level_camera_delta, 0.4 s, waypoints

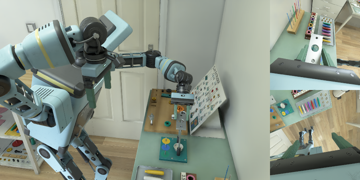R -122 395 630, 0 100 0, -30 0 -95, 110. L 210 694 874, -13 64 -75, -99 0 17, 45. Base. Camera 904, -1 52 86, 100 2 0

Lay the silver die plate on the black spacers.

R500500500 L500574500500500500490 B500500500
